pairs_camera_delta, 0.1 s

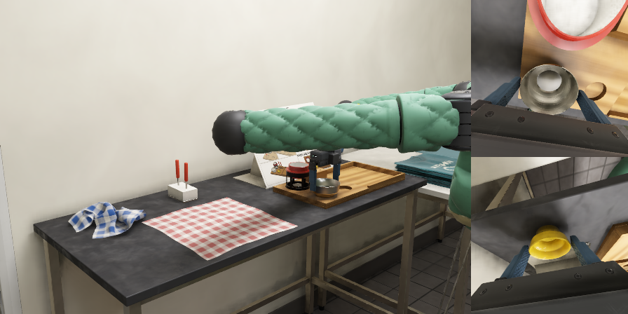R 420 -16 2209, -35 93 -8, 66 18 -73, 80. L 304 91 1700, 1 97 25, 76 -17 63, 110. Base. Camera 583, -1 -97 -25

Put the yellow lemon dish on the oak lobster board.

R: position x=+0 y=+0 z=+0 grip=-21 | L: rotation rx=-0.1 ry=+0.0 rz=+0.0
